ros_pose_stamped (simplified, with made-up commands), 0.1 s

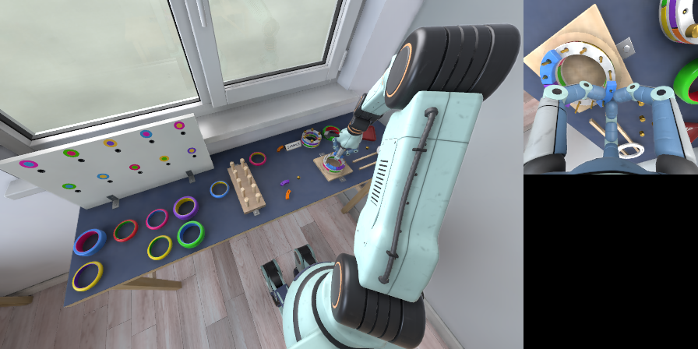R 380 -334 40, 6 0 -100, 52 -86 3, 12, tips 0 -17 133, 10 7 131, -10 7 131. Base. Camera 43 183 640, 51 -22 -83, -39 -92 0
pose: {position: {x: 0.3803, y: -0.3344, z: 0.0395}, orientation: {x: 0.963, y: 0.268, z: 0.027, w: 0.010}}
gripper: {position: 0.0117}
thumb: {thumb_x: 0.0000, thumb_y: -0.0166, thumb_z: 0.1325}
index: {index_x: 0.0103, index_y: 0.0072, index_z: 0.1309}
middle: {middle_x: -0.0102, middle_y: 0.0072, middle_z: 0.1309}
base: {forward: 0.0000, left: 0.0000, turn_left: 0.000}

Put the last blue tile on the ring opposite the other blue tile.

pose: {position: {x: 0.3803, y: -0.3344, z: 0.0355}, orientation: {x: 0.963, y: 0.268, z: 0.027, w: 0.010}}
gripper: {position: 0.0000}
thumb: {thumb_x: 0.0000, thumb_y: -0.0094, thumb_z: 0.1276}
index: {index_x: 0.0122, index_y: 0.0023, index_z: 0.1308}
middle: {middle_x: -0.0094, middle_y: 0.0018, middle_z: 0.1288}
base: {forward: 0.0000, left: -0.0001, turn_left: 0.000}
